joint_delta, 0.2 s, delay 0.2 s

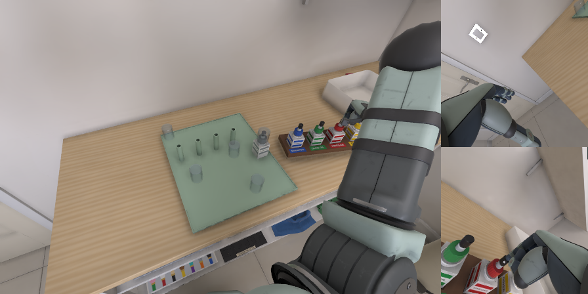R joints 145 39 -73 97 -44 22 -10, 340 -698 134, 30 -19 -93, 65 -68 35, 0, tips 17 37 67, 14 41 105, 5 36 63, -8 33 56. L joints 158 -8 -42 124 -39 -5 -15, 456 327 203, 0 0 -100, -100 0 0, 81, tips 13 10 103, 18 -89 104, 3 -89 105, -11 -90 102. Torso joints 669. Base. Head -33 48. Camera 117 -41 600, 56 -36 -75, -54 -84 0

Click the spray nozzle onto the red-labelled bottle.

R493509507498504499499500t500500500i500499500m500500500r500500501 L501497502499501499503500 B500500500
